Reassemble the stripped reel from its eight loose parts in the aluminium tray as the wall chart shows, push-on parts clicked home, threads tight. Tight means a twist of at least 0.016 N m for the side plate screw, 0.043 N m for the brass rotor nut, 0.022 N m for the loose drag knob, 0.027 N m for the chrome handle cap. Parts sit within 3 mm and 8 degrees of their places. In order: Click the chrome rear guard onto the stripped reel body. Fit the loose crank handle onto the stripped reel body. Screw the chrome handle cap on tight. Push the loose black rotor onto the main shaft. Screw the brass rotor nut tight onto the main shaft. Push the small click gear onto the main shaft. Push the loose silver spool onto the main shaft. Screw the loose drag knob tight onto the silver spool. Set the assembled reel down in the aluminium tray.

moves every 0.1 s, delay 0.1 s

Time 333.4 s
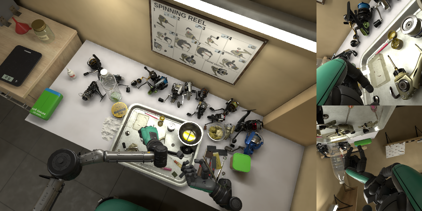C569 R538706272467460586414549490010t517529607i518565607m506544574r490540566l478539559e572701150 L488734299454589500498499400008t515470624i515437626m506456574r490460566l478461559e426679264

L498515500e502503499
L499516500500500500500
L500511500
hold
hold
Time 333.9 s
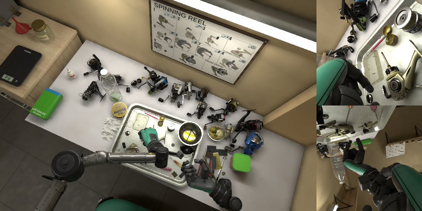C569 R538706272467460586414549490010t517529607i518565607m506544574r490540566l478539559e572701150 L488740299453588500498499400008t515470624i515437626m506456574r490460566l478461559e426681264

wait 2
L498509501500497499500t500498500i500502500
L497517502500495499500t501494499i501506499
L496522503500493499500t500498500i500502500
L497519502500494499500
L498517501500496499500
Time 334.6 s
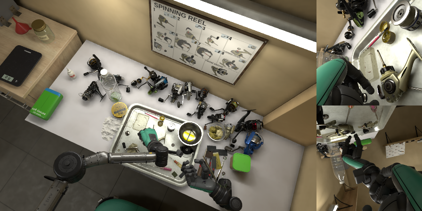C569 R538706272467460586414549490010t517529607i518565607m506544574r490540566l478539559e572701150 L487746300454589497505499400003t515467624i516440625m506456574r490460566l478461559e428685262

L499514501i500499500
L499511501
L500509500
L500506499t501500500
hold
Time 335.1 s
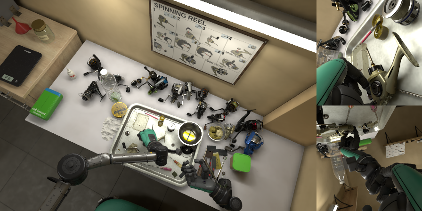C569 R538706272467460586414549490010t517529607i518565607m506544574r490540566l478539559e572701150 L486752300455589496508499400005t514468624i516439625m506456574r490460566l478461559e428688261

hold
L500502500
R500500500 L499502500500500499500i500499500
L499502500500500498500
L499502500500500497500t502500500
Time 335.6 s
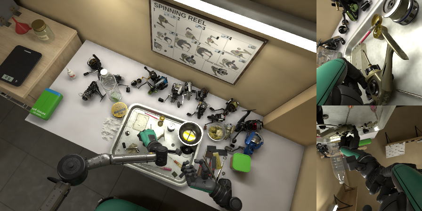C569 R538706272467460586414549490010t517529607i518565607m506544574r490540566l478539559e572701150 L486752300456590496508500400005t514468624i516439625m506456574r490460566l478461559e428688261

L498502500500500497500
hold
L499502500500500499500
Li499498501
hold
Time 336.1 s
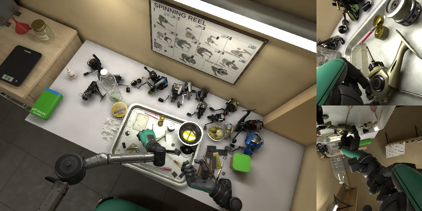C569 R538706272467460586414549490010t517529607i518565607m506544574r490540566l478539559e572701150 L486752300459591497507500400005t515468624i515439625m506456574r490460566l478461559e426688262

Lt502500501
Lt501498500i500501500
Lt500495500i500505500
Lt500495500i501505500
Lt500495500i501506500
Lt500495500i501507500
Lt500495500i501507499
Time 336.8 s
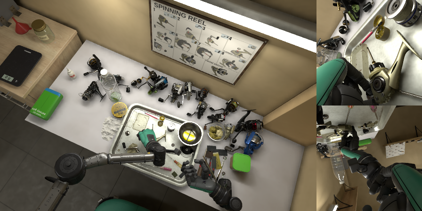C569 R538706272467460586414549490010t517529607i518565607m506544574r490540566l478539559e572701150 L486752300459591497508500400000t515462625i516443627m506456574r490460566l478461559e426688262

Lt500495500i501507499
Lt500497499i501508498
Lt500493497i502512496m500500498r500500498l501499498
L499502498t501491496i503515495m500500497r500500497
Lm500500497l501499497
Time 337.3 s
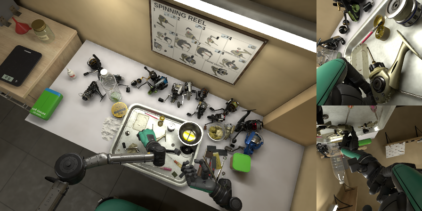C569 R538706272467460586414549490010t517529607i518565607m506544574r490540566l478539559e572701150 L486752300459591497508500400000t515459624i516447626m506456573r490460564l479461558e426688262

Lt501490497i502512496m500500497r500500497
Lm500500497r500500497l500500498
Lm500500497l500500498
Lm500500497r500500497l500500498
hold
Lm500500497r500499497l500499498
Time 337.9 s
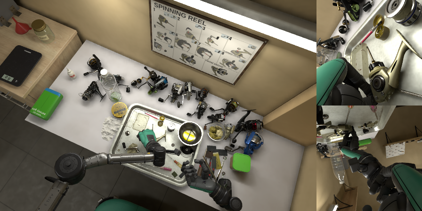C569 R538706272467460586414549490010t517529607i518565607m506544574r490540566l478539559e572701150 L486752300459591497508500400000t515459624i517447626m506456566r490460559l479460554e426688262

hold
L499500500t502490496m500500497r500499498l500499498
L499497500
L498495500
L498493500t501493498i501507498m500499499r499499499l500499499
L498490499t501495499i501505499m500499501r499499500l501500500
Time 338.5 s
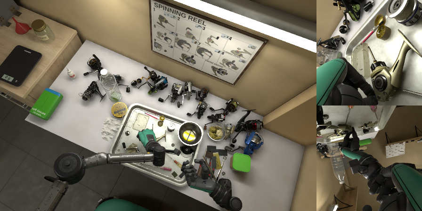C569 R538706272467460586414549490010t517529607i518565607m506544574r490540566l478539559e572701150 L485751300459591497508500400000t515459624i517448626m506456563r490459557l478459552e425688263

L498484499m500500502r500499501l501500502e497490504
L498480500t501494498m500500503r500500502l501501502
L497479500r500500502l500501502
L498484500
L499491500
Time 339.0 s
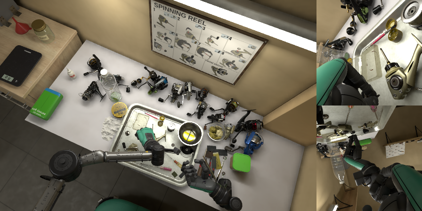C569 R538706272467460586414549490010t517529607i518565607m506544574r490540566l478539559e572701150 L484742300459591497508500400000t516460625i517448626m506456566r490458559l478460554e423683264

Lt501493498i500504499m500501501r500500501
L500500499
hold
L500498500
L500490500
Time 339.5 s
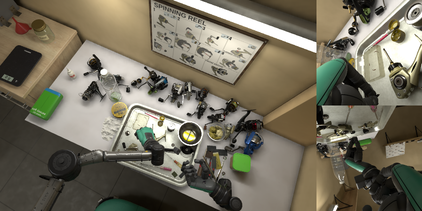C569 R538706272467460586414549490010t517529607i518565607m506544574r490540566l478539559e572701150 L484742300459591497508500400000t516460624i516447626m506456567r490458560l478460554e423683264

L500481500
L500477499
L499479499499500499500
L499482499496497494500
L498486499493494488500
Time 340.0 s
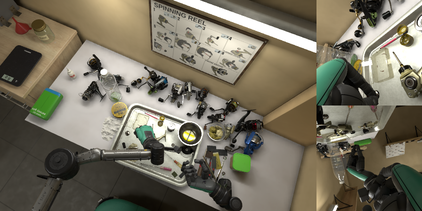C569 R538706272467460586414549490010t517529607i518565607m506544574r490540566l478539559e572701150 L484732299462592495509498400000t516460624i516447626m506456567r490458560l478460554e421679266

L498489498491492485500e482499504
L498491498491492484500
L499492498491493484500
L499493498491493484500
L498493498490493484500
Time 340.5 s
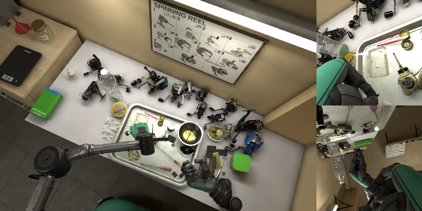C569 R538706272467460586414549490010t517529607i518565607m506544574r490540566l478539559e572701150 L485728298489597477518479404000t516460624i516447626m506456567r490458560l478460554e411681267

L498493497490492484500
L498493498491492484500
L498493497491492484500
L498493497491492484500
L498494497491493484500e480507497
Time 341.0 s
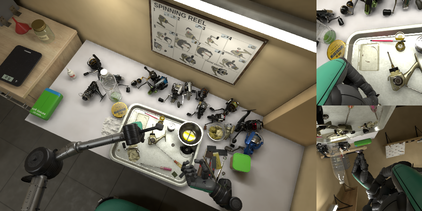C569 R538706272467460586414549490010t517529607i518565607m506544574r490540566l478539559e572701150 L485724296520590462522458412000t516460624i516447626m506456567r490458560l478460554e401686266

L499495497491493484500e480507497
L499494497490493484500
L498495497490492484500
L498494497491492484500
L498494497491493484500
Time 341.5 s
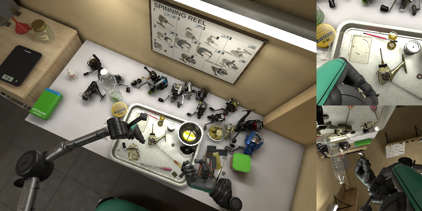C569 R538706272467460586414549490010t517529607i518565607m506544574r490540566l478539559e572701150 L486721294549574454519439423000t516460624i516447626m506456567r490458560l478460554e391690264

L499494497491493484500
L499495497491492484500l501500501
R497500500 L499495496491492484500
R481504500e493512499 L498495496491493484500
R463507500e485525499 L499495496491493484500
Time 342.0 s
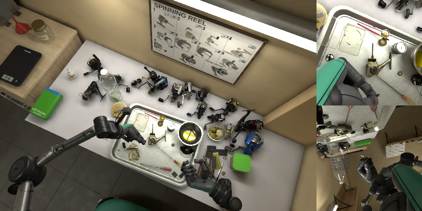C569 R536707272467460586414550490010t517529607i518565607m506544574r490540566l478539559e572703150 L487717292572550452510424435000t516460624i516447626m506456567r490458560l479460555e382697259

R452509499e480532499 L499496496490492484500
R451509499 L499496496490492484500
R452510499 L499496496491493484500
R453510500501500500500 L500495495491493484500
R456508501 L500496495491492484500
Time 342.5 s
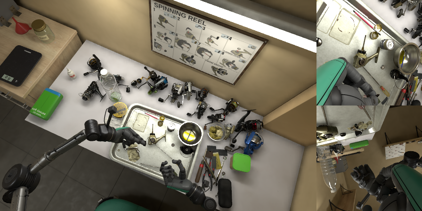C569 R512712273468460586414549490010t517529607i518565607m506544574r490540566l478539559e564714151 L487714290588520457495414449000t516460624i516447626m506456567r490458560l479460555e374703252

R460506503 L500496495491492484500e486510484
R469502507i500499500 L500496495491493484500e487510484
R478498510 L500496495491493483500
R487495513e502498519 L501497495491492484500
R492493514e504496519 L501495495491492484500t501493498
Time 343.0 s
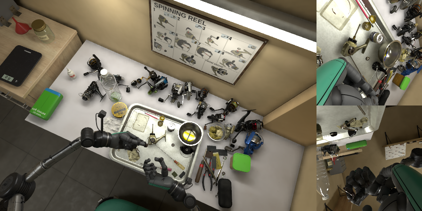C569 R498713277468459585413549491009t517529607i518564607m506544574r490540566l478539559e561717158 L488711288594489469476411461000t516460624i516447626m506456567r490458560l479460555e368709244

R496495510e503496513 L501495495491492484500
Re501499505 L501497495492493485500
L501497497495495490500t501494498
hold
hold
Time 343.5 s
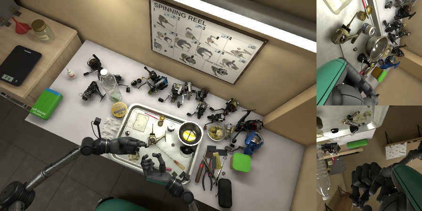C569 R497712279468460586414549491009t517529607i518564607m506544574r490540566l478539559e562717162 L488708286592467480463413467000t516459624i516447626m506456567r490458560l479460555e367715238

hold
R498499504498501500500
R495498508497503500500 L500500499
R494497510497504500500
R493497509497504501500
